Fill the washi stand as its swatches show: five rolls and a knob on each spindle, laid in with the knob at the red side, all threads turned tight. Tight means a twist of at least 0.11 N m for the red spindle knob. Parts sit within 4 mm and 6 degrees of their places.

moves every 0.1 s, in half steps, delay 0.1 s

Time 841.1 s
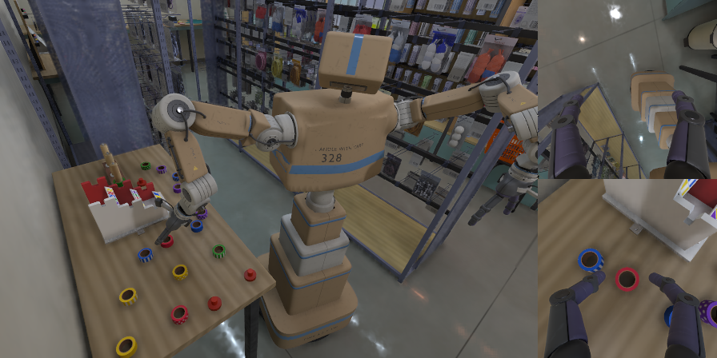C537 R418680403444582514524500597064t500459646i500540646e441575411 L669635390500600500406500466126t500575646i500426647e672561445

hold
hold
R501510502t500505500i500495500
R501522502
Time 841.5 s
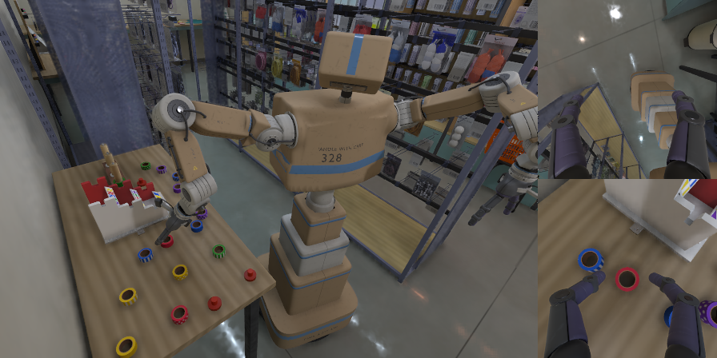C537 R418680403444582514524500597064t500460646i500540646e441575411 L669635390500600500406500466126t500575646i500426647e672561445

R500534503t500505500i500495500
R501538504t500505500i500495500
R501530504t500505500i500495500
R501516502t500505500i500495500
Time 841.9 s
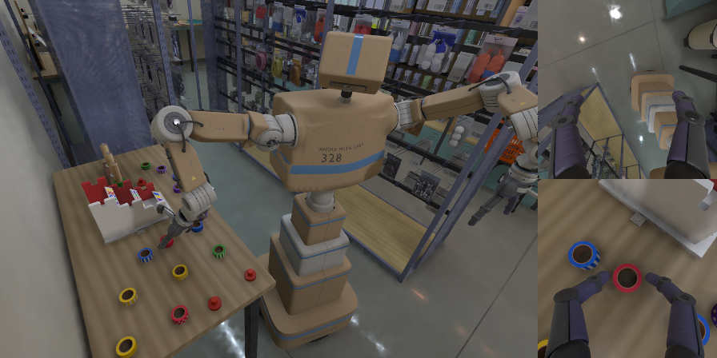C537 R418688403444582514524500597051t500467646i500533647e438582410 L669635390500600500406500466126t500575646i500426647e672561445

R501506502t500505500i500495500
Rt500505500i500495500
Rt500505500i500495500
Rt500502499i500497499
R500494503t500505498i500490497
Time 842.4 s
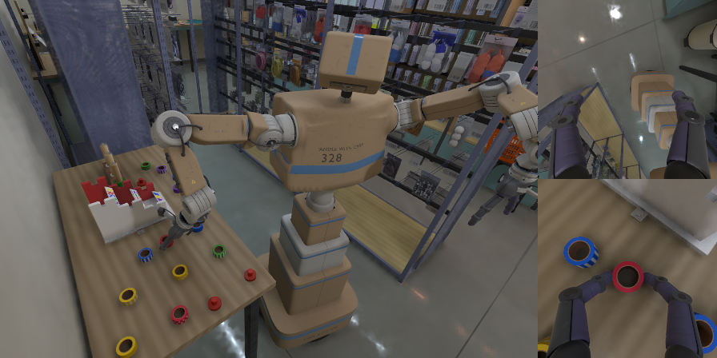C537 R418690403444582514524500597040t500472646i500529647e438585410 L669635390500600500406500466126t500575646i500426647e672561445

R495478504t500509497i500484495
R488458505t500511497i500484495
R473436505500502500500i500484496
R457420508
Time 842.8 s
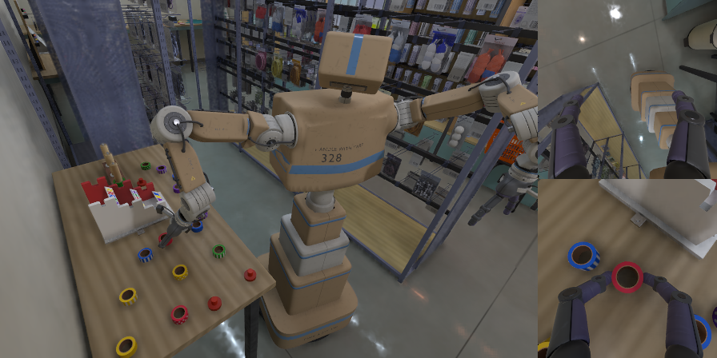C537 R417686403444582514524500597038t500472645i500527646e439580410 L669635390500600500406500466126t500575646i500426647e672561445

R445412512500504500500
R436408514500504500500
R438408516500504500500
R436406517500504500500
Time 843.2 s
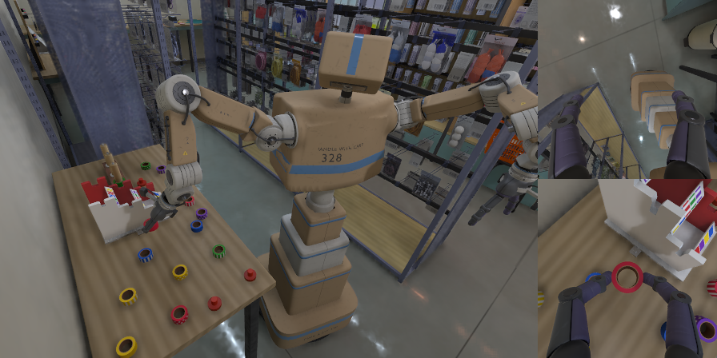C537 R406669405445582515526500596038t500472645i500527646e444562418 L669635391500600500406500466126t500575646i500426647e672561445

R439408520500506500500
R438410523
R432420531501506502500
R423434539501506502500
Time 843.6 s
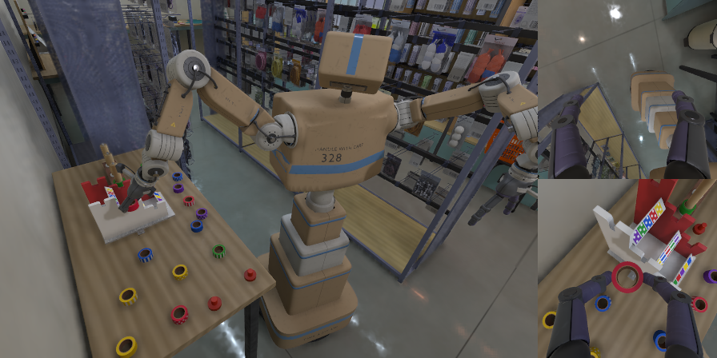C537 R393650409445582517530500596038t500472645i500527646e450551428 L669635390500600500406500466126t500575646i500426647e672561445

R416460550500508500500
R413482561498508501500
R415494569498508501500
R423496576500508503500
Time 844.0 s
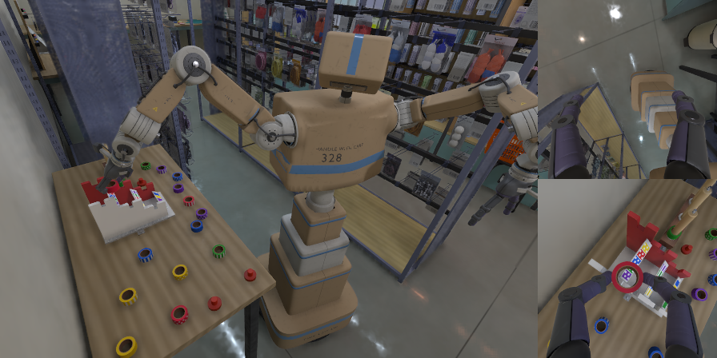C537 R376641419447582520535500594038t500472645i500527646e448551434 L669635390500600500406500466126t500575646i500426647e672561445

R430496585501508502500
R438498591501508502500
R449502595500508503500
R455504598500508503500
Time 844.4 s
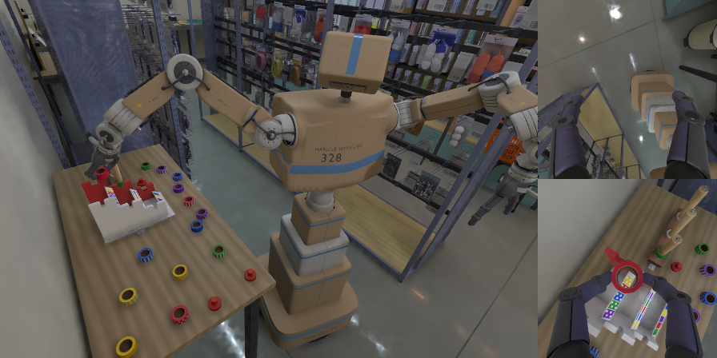C537 R361641436448582523540500592038t500472645i500527646e443557439 L669635390500600500406500466126t500575646i500426647e672561445

R463510602500508500500
R468518605500508500500
R476522599501506502500
R484522589501506502500
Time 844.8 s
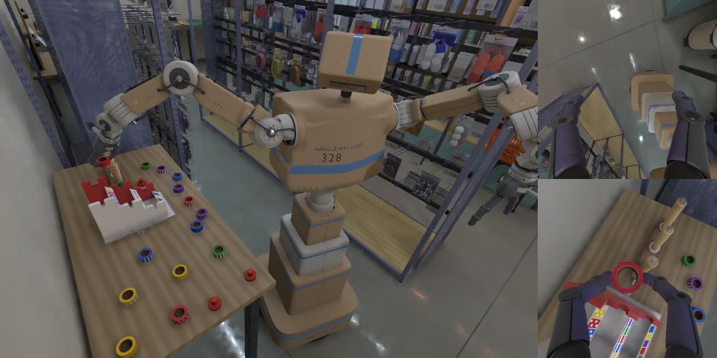C537 R352644457449582526545500589038t500472645i500527646e439562447 L669635391500600500406500466126t500575646i500426647e672561445

R491522567
R496520542
R500510521
R501504510
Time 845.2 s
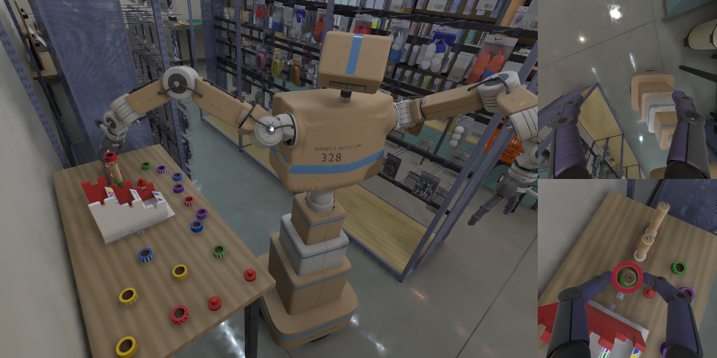C537 R350649472450582527548500588038t500472645i500527646e437568453 L669635391500600500406500466126t500575646i500426647e672561444

hold
hold
hold
R501508502498502501500
R501520502
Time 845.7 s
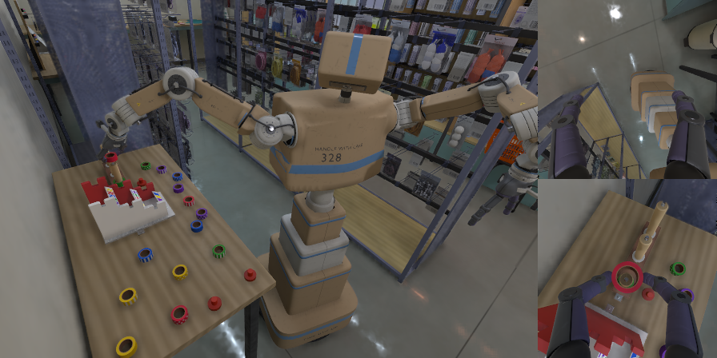C537 R350650473450582528548500588038t500472645i500527646e436568453 L669635391500600500406500466126t500575646i500426647e672561444

R500528503
R501530504
R503540503
R503550503
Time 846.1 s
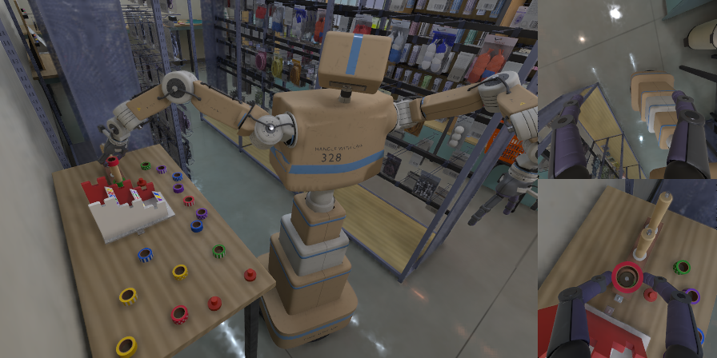C537 R349656473450582528548500587038t500472645i500527646e435572454 L669635391500600500406500466126t500575646i500426647e672561444

R501566502
R500576503
R501566502
R501544502e491538505
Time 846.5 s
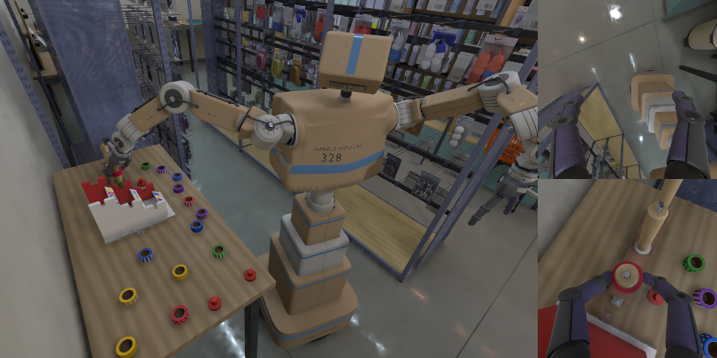C537 R349670473450582528548500587038t500472645i500527646e432581454 L669635391500600500406500466126t500575646i500426647e672561444

R503520500
R503504503
hold
hold
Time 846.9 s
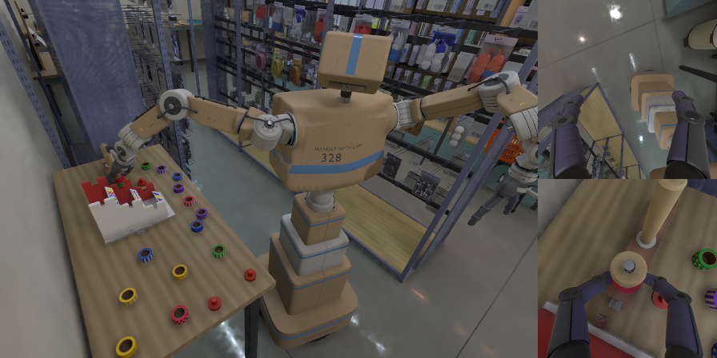C537 R350676473449582528548500587038t500472645i500527646e430585455 L669635391500600500406500466126t500575646i500426647e672561444

Rt500509498i500489497
R501496502t500503499i500496499
R501492502t500499500i500501500
R503488503t500497500i500503500
R503474503t500495500i500505500
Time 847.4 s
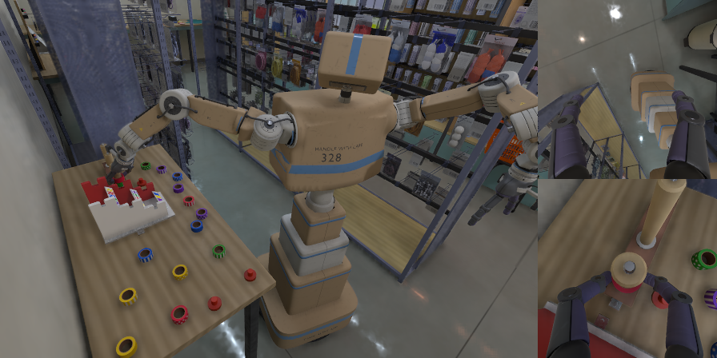C537 R349676472449582528548500587041t500471646i500529646e431585455 L669635391500600500406500466126t500575646i500426647e672561444

R501456502t500488500i500512500
R501430502t500490500i500510500
R507412505i500506500
R528418505500504500500
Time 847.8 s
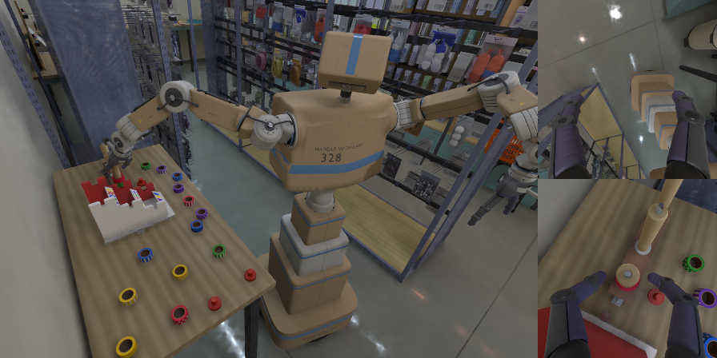C537 R350665472449582528548500587062t500460646i500539646e432579455 L669635390500600500406500466126t500575646i500426647e672561444

R553436507499506498500
R579470507499510498500
R597504510499512498500
R604526509500514500500e526460499
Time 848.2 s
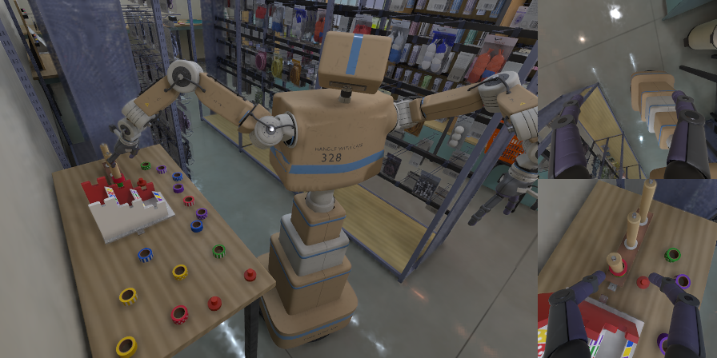C537 R362655473451582530553500585064t500459646i500539646e439564456 L669635391500600500406500466126t500575646i500426647e672561444

R604532509500514500500e518466472
R606532510499514498500e513470450
R606534510499514498500e508480438
R601538511500514497500e498496436
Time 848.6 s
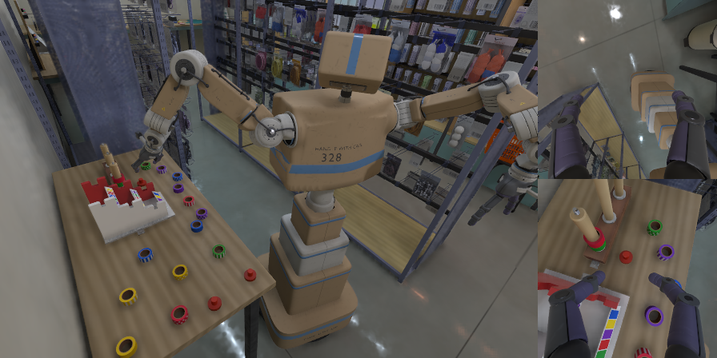C537 R384662474454581535561501579064t500459646i500539646e444556452 L669635390500600500406500466126t500575646i500426647e672561444

R597546510500512497500e490512454
R584554510499510498500
R572558508499510498500
R549550506
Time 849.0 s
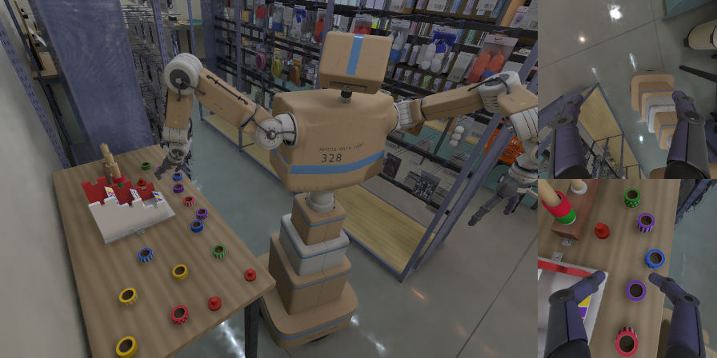C537 R403672476457582538567501574064t500459646i500539646e442558443 L669635390500600500406500466126t500575646i500426647e672561444

R529536504500504500500
R514520504
hold
R503500503
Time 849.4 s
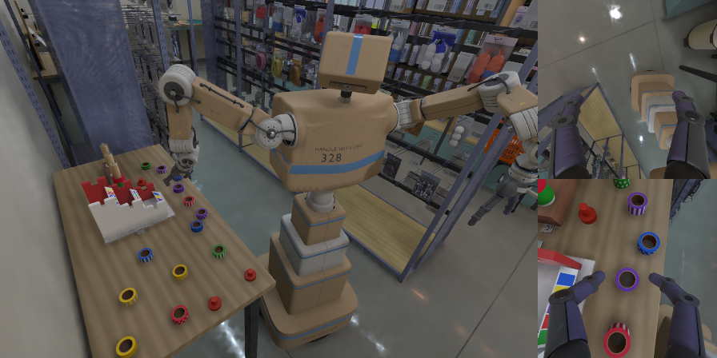C537 R409679476458582539569501572064t500459646i500539646e437565441 L669635390500600500406500466126t500575646i500426647e672561444

hold
hold
hold
R500510503t500505500i500495500
R500524503
